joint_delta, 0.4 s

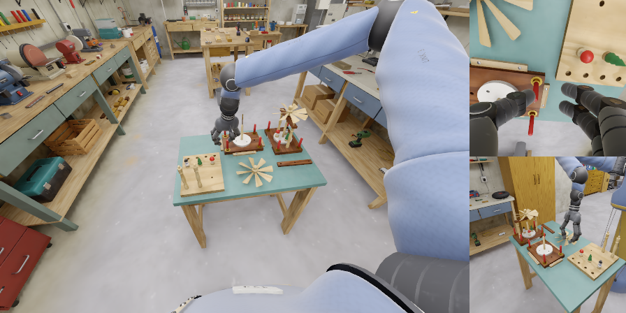R joints 111 30 -119 109 -59 -4 74, 801 -92 143, 28 8 -96, -7 100 6, 37, tips 0 -31 177, 15 30 178, -15 29 178. Torso joints 660. Base. Camera 137 -20 697, 69 -13 -71, -19 -98 0

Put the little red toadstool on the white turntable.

R496464486550537442356501t500500500i500500500m500500500 T502 B500500500
